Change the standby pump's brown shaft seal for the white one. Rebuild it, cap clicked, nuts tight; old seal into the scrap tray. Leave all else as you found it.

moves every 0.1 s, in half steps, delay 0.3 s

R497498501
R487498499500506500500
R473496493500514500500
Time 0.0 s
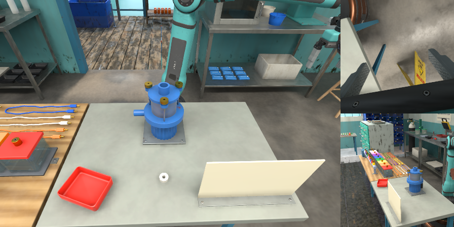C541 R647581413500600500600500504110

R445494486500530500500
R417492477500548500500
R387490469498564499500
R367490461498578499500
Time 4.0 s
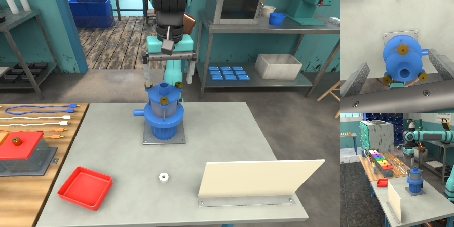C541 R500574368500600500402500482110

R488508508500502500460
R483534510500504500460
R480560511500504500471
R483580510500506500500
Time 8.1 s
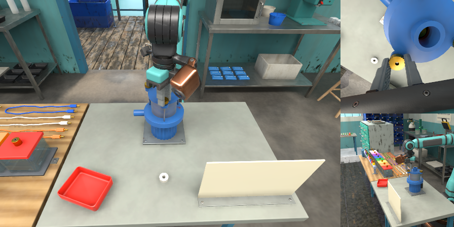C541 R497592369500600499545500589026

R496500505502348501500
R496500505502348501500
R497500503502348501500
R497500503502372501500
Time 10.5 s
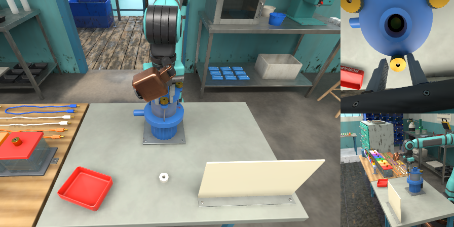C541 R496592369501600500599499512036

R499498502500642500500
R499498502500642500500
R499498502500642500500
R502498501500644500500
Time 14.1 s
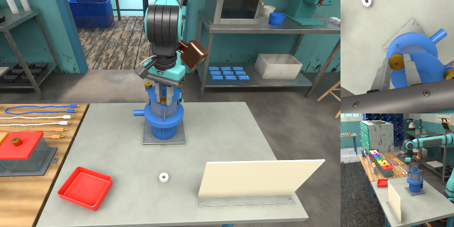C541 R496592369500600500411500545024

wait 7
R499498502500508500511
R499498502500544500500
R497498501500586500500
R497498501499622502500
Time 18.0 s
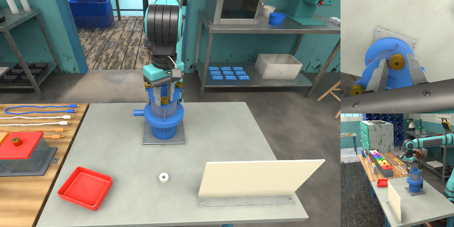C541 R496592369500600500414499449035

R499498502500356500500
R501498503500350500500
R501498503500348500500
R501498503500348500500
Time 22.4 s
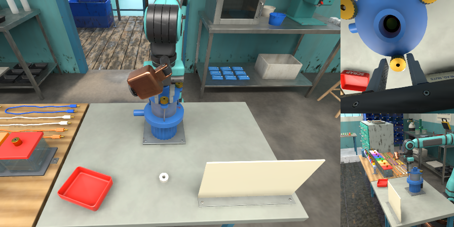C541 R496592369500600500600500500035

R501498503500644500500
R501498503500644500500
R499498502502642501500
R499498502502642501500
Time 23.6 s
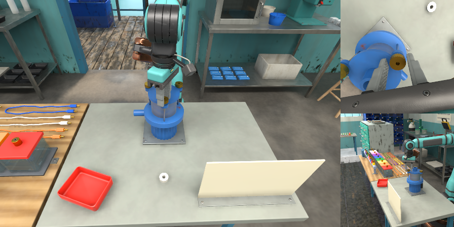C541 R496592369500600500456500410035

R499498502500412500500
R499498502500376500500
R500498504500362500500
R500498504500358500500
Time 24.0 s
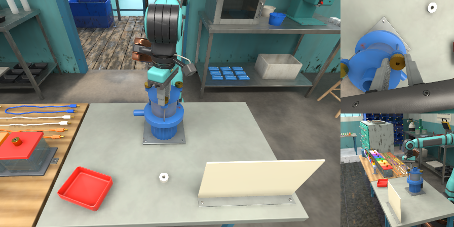C541 R496592369500600500464500407025

R500498504500356500500
R500498504500354500500
R500498504500354500500
R500498504500356500500
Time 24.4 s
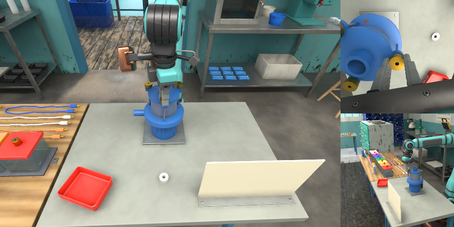C541 R496592369500600500536500407024

R500498506500356500500
R500498506500356500500
R500498506500356500500
R500498506502356501500
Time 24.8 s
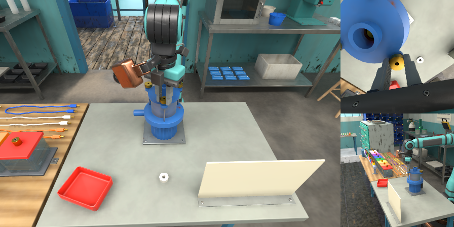C541 R496592369500600500591500460024

R498498506502356501500
R498498506502356501500
R498498506500356500500
R498498506500356500500
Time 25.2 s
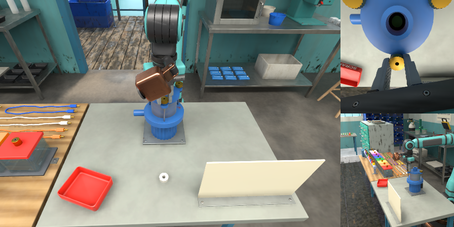C541 R496592369500600500593500536024

R498498506500356500500
R498498506500354500500
R496498505500354500500
R496498505500356500500
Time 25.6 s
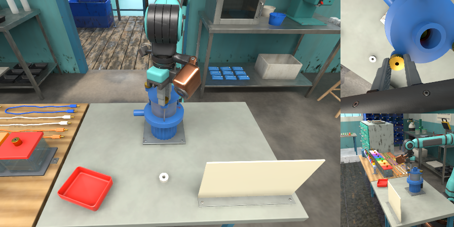C541 R497592369500600500541500591024

R496498505500356500500
R497498503500356500500
R497498503500362500500
R497498503500400500500
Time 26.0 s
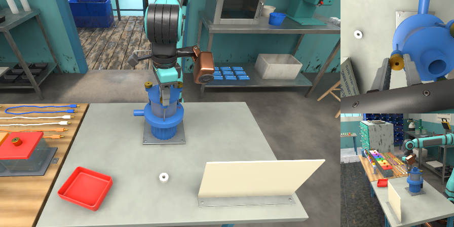C541 R497592369500600500464500593024

R497498503500450500511
R497498503500522500500
R498498504500584500500
R499498502500626500500
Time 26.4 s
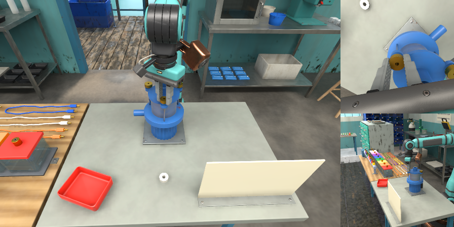C541 R496592369500600500413500550024

R501498503500644500500
R500498500500650500500
R499498502499652502500
R499498502499652502500
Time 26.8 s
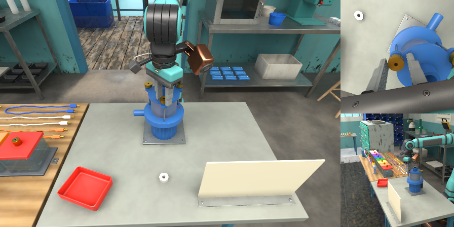C541 R496592369500600500440500580035

R501498503499652502500
R501498503498652499500
R501498503498652499500
R499498502498652499500
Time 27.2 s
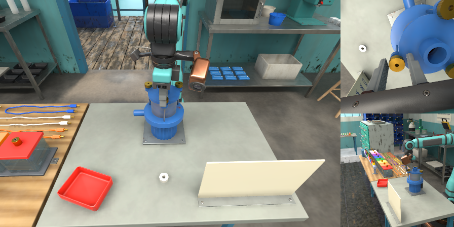C541 R496592369500600501519499598035

R499498502500652500500
R499498502500652500500
R501498503499652502500
R501498503499652502500
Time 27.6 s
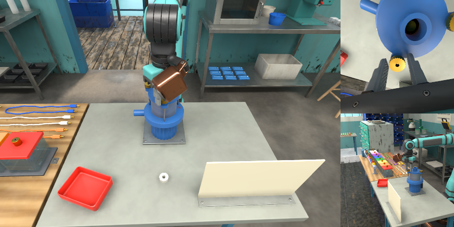C541 R496592369501600500585499552035

R501498503501652503500
R500498500500652500500
R500498500500652500500
R499498502500652500500
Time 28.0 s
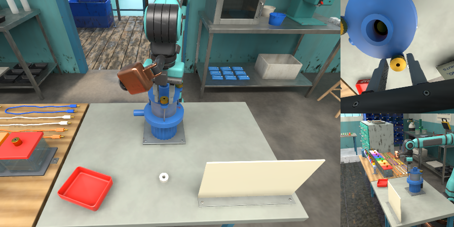C541 R496592369500600500596500472035

R501498503500652500500
R501498503500652500500
R501498503500652500500
R499498502500652500500
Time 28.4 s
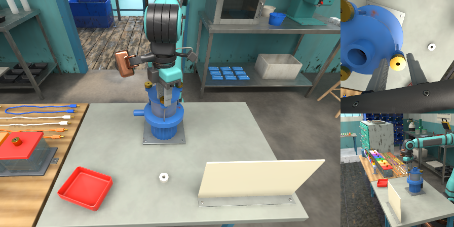C541 R496592369500600499553499415035

R499498502501652498500
R499498502501652498500
R499498502501644498500
R499498502502606501500
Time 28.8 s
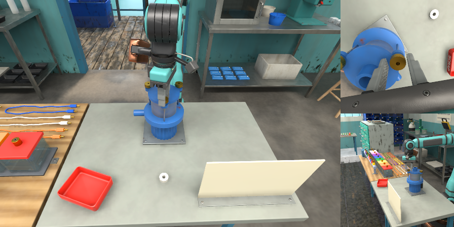C541 R496592369500600499463499407035

R499498502502552501480
R501498503500478500500
R499498502500416500500
R500498500500374500500
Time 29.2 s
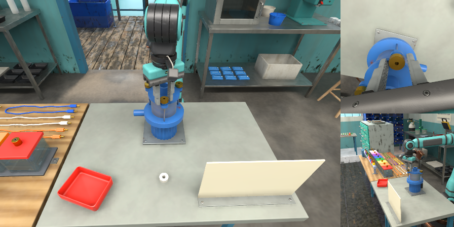C541 R496592369500600500411500455034

R499498502500356500500
R501498503500350500500
R501498503500348500500
R501498503500348500500
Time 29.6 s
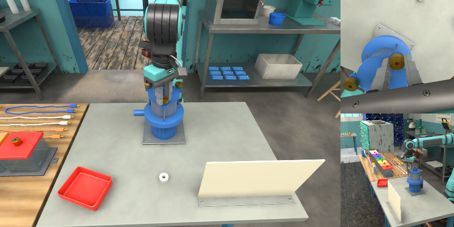C541 R496592369500600500437500423025

R501498503500348500500
R500498504500348500500
R500498504500348500500
R500498504500348500500
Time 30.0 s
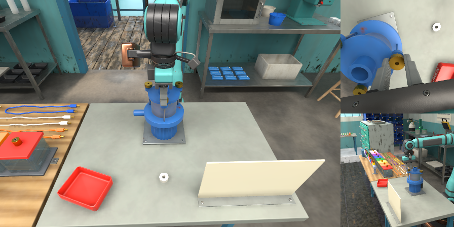C541 R496592369500600500514500401025

R500498504500348500500
R500498506500348500500
R500496506500348500500
R500496506500348500500
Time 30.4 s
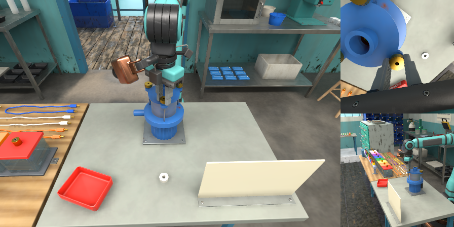C541 R496592369500600500583500443024

R500494506500346500500
R498494506500346500500
R498494506500348500500
R498492506500348500500
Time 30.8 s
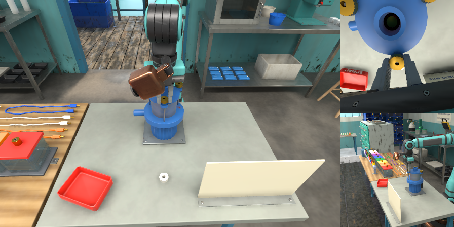C541 R496592369500600500597500523024

R498492506500348500500
R498492506502348501500
R496490505502348501500
R496490505502348501500
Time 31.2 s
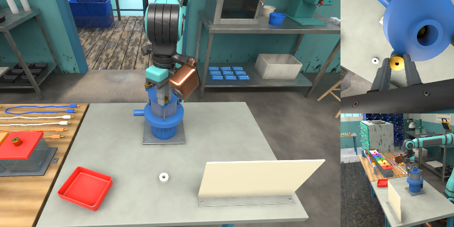C541 R497592369500600500557500582024

R496490505500348500500
R496490505500348500500
R497490503500356500500
R497494503501394503500
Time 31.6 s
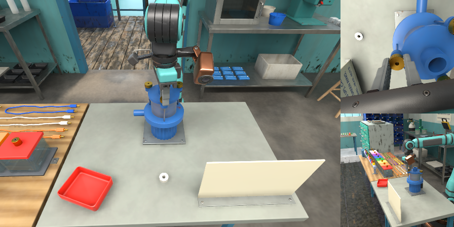C541 R497591369500600500468500595024

hold
R499496502501476503500
hold
R499498502500498500500
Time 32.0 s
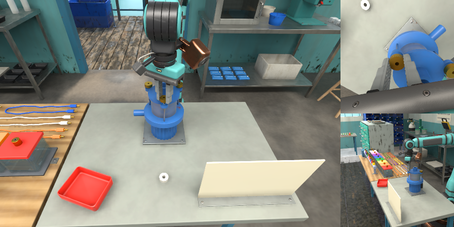C541 R496591369500600500413500550024

hold
hold
hold
R499480502500506500500
R504462502500514500500
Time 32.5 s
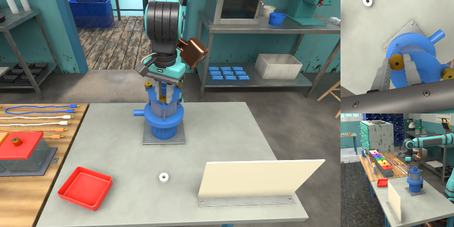C541 R496590369500600500410500544024

R519446501500534500500
R538448503500556500500
R566470501500580500500
R589500500500598500500
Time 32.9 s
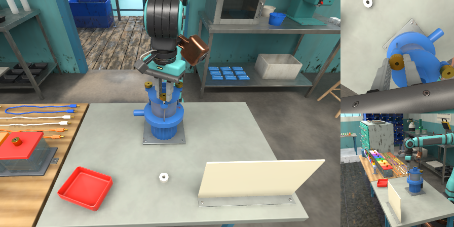C541 R496589369500600500412500547024

R602534499500610500500
R605558498498616499500
R601578501498620499500
R595592500498624499500
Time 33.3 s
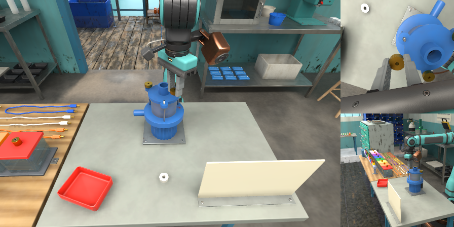C541 R507584369499600500440499580024

R586604501499626497500
R578616500499630497500
R569624500498632499500
R558632500498636499500
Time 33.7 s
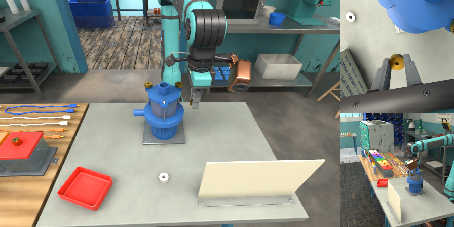C541 R522596369499600501502499600024

R549638501498636499500
R536638502498634499500
R525632502498626499500
R514608503498602499500
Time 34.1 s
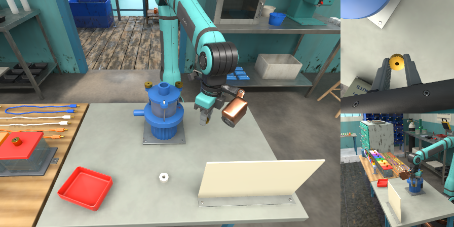C541 R532613368500600501560500580024

R507584503500574500500
R503558503500542500500
R501542503
R501524503
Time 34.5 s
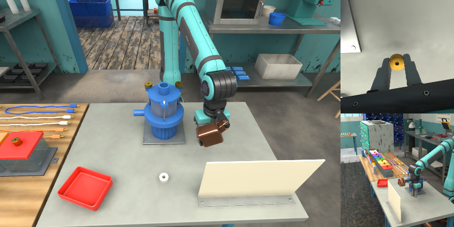C541 R537636368500600500599500517024

R499512502
hold
hold
hold
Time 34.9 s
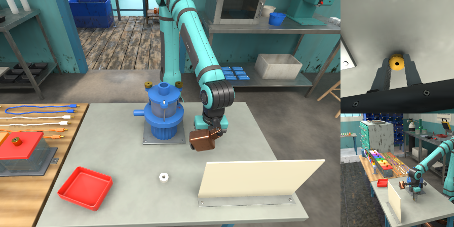C541 R538643368500600500600500504024

R499498502500500500515
hold
hold
R500496500
R500480500
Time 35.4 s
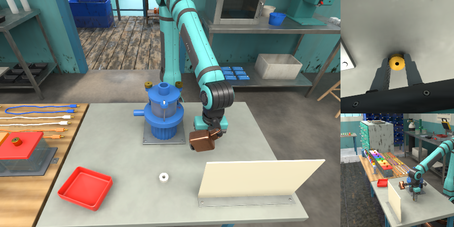C541 R537643368500600500600500504037

R500458500500508500500
R499424502499540502500
R499392502499578502500
R501364503500614500500
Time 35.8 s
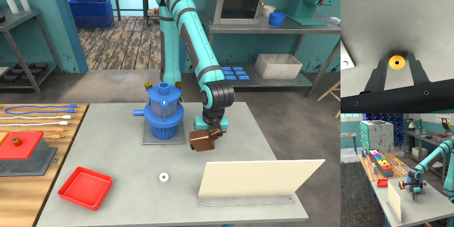C541 R537642368500600500600500504039

R501348503500634500500
R498342504500644500500
R496340505500648500500
R486340514500648500500
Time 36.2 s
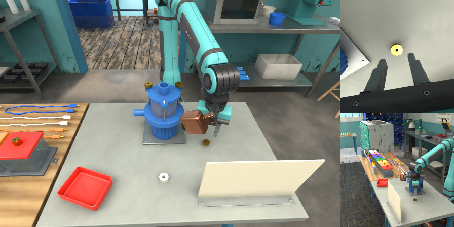C541 R537625368500600500593500463039

R475346524502648501500
R452358543502648501500
R432376561502650501500
R411408580500650500500
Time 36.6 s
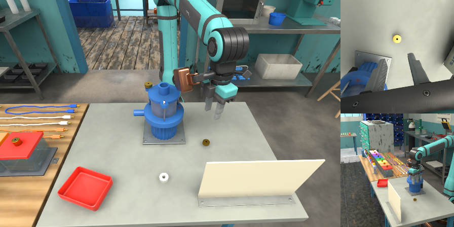C541 R537600369500600499538499408039

R397442594500648500500
R393484597500644500500
R399518593502634501500
R421546571502612501500
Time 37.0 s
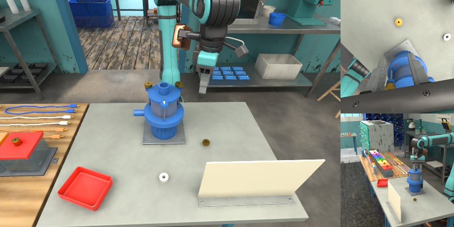C541 R526582378500600500459500409039

R448558548502586501500
R472560525500552500500
R489552511
R496534505
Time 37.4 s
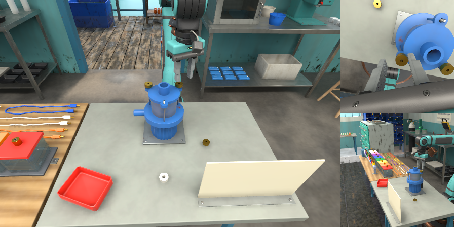C541 R512583390500600500412500452039

hold
R499506502
hold
hold
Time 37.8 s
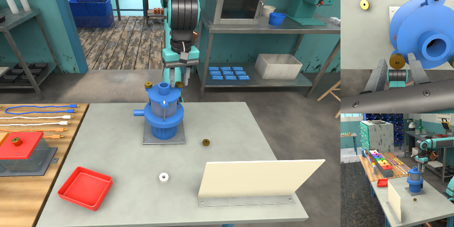C541 R509592393500600500404500473039

hold
R500498500500500500476
hold
hold
hold
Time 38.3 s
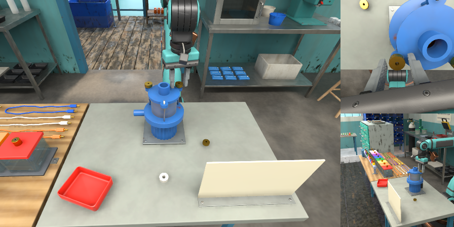C541 R509593394500600500404500473039

R500498500500476500500
R499498502500432500500
R499498502500388500500
R499498502500362500500
R499498502500352500500
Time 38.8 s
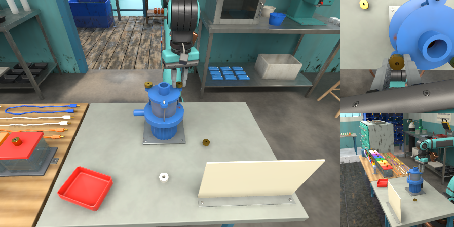C541 R509593394500600500404500471025

R499498502500350500500
R499498502500348500500
R499498502500348500500
R499498502500348500500
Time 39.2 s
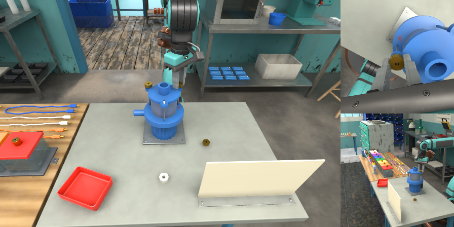C541 R509593393500600500442500418024

R499498502500348500500
R500498504500348500500
R500498504500348500500
R500498504500348500500
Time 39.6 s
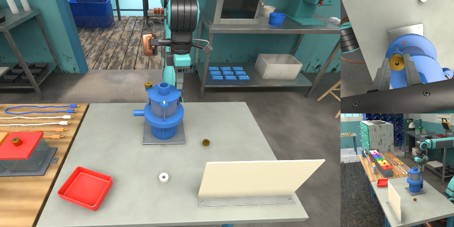C541 R509592393500600500521500402024

R500498504500348500500
R498498504500348500500
R498498504500348500500
R498498506500348500500
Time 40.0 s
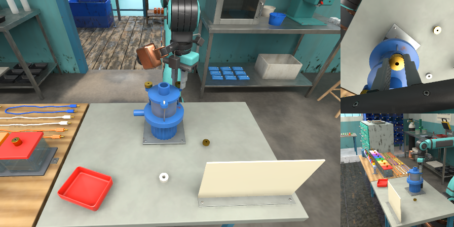C541 R509592393500600500586500450024

R498498506500348500500
R498498506500348500500
R498498506500348500500
R498498506500348500500
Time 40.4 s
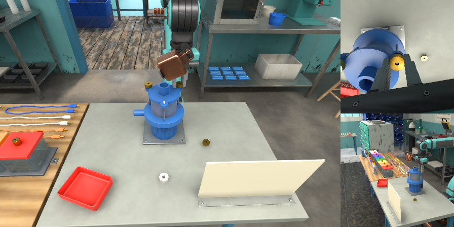C541 R509592393500600500595500530024

R496498505500348500500
R497498503500348500500
R497498503502348501500
R497498503502348501500
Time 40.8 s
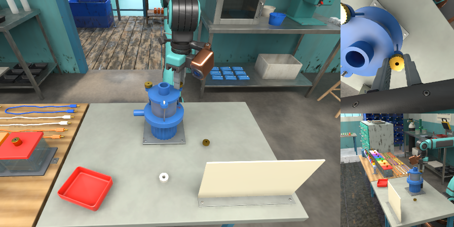C541 R509592393500600500542500591024

R497498503502348501500
R497498503502348501500
R497498503502348501500
R497498503502372501500
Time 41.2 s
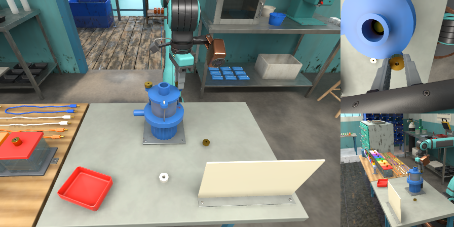C541 R509592393500600500461500592024

R497498501502416501500
R497498501500482500511
R497498501500550500500
R497498501500602500500
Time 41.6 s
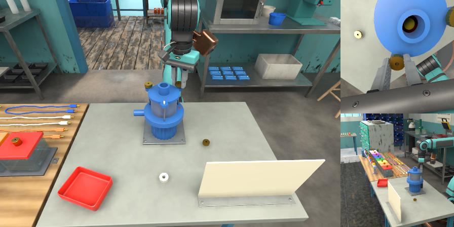C541 R509592393500600500406500535024

R499498502502630501500
R499500502502640501500
R501500503500642500500
R499500502500644500500
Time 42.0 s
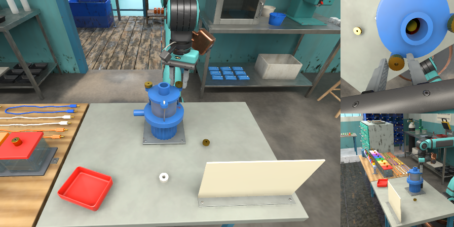C541 R509592393501600500409501542035

R501498503499644502500
R500498500500644500500
R500498500499644502500
R500498500498644499500
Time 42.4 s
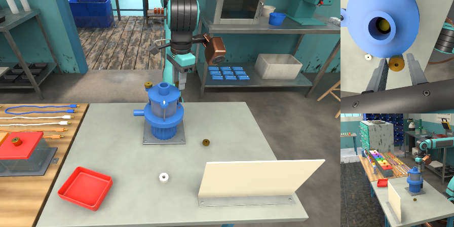C541 R509592394500600500465500594035

R499498502497644501500
R501498503497642501500
R499498502500642500500
R500498500500642500500
